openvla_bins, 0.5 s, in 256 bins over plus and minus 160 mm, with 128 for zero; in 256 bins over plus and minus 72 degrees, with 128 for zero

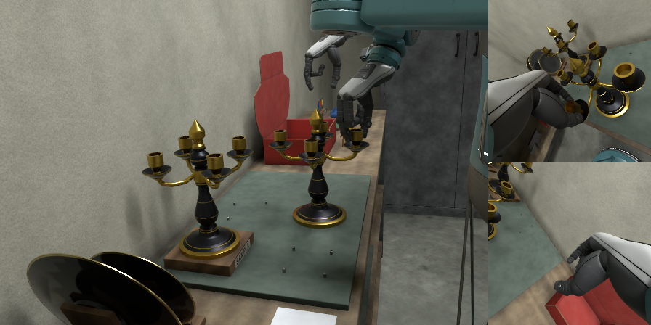R 207 -209 1097, 8 95 30, -100 8 3, 28, tips 15 17 124, 15 76 125, 6 44 74. L 224 -59 824, 8 95 30, 84 -23 50, 13, tips 16 -27 125, 16 -67 125, 7 -44 74. Camera 408, -8 -95 -30

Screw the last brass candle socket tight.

128 128 128 128 128 128 74 128 128 128 128 128 128 128 128 128 128 128 128 135 198 149 0 128 120 125 129 136 125 128 128 125
